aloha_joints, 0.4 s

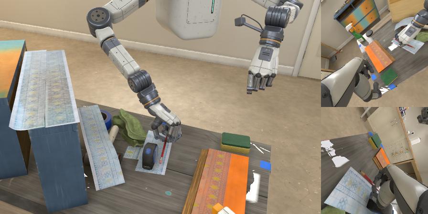R joints 25 65 -58 88 81 -20 -52, 443 -304 33, 28 -20 -94, 59 81 0, 0, tips 17 35 106, 19 53 108, 6 44 64, -10 42 57, -22 41 52. L joints 76 12 -76 72 72 -70 11, 504 -50 220, -17 10 -98, -66 72 19, 17, tips 17 -24 106, 17 -70 108, 6 -43 74, -10 -40 66, -21 -39 59. Torso joints 487. Camera 1105 -646 612, -78 37 -51, 41 91 4
[1.331, 0.211, -1.327, 1.248, 1.257, -1.218, 0.192, 0.18, 0.017, -0.024, 0.106, 0.017, -0.070, 0.108, 0.006, -0.043, 0.074, -0.010, -0.040, 0.066, -0.021, -0.039, 0.059, 0.438, 1.136, -1.016, 1.530, 1.413, -0.347, -0.904, 0.00, 0.017, 0.035, 0.106, 0.019, 0.053, 0.108, 0.006, 0.044, 0.064, -0.010, 0.042, 0.057, -0.022, 0.041, 0.052, 0.487]

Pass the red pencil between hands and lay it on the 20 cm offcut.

[1.331, 0.211, -1.327, 1.248, 1.257, -1.218, 0.192, 0.18, 0.018, -0.025, 0.107, 0.017, -0.070, 0.108, 0.006, -0.043, 0.074, -0.010, -0.040, 0.066, -0.021, -0.040, 0.059, 0.427, 1.110, -1.019, 1.486, 1.458, -0.329, -0.971, 0.00, 0.019, 0.039, 0.105, 0.020, 0.050, 0.106, 0.006, 0.045, 0.065, -0.011, 0.043, 0.057, -0.021, 0.041, 0.052, 0.487]
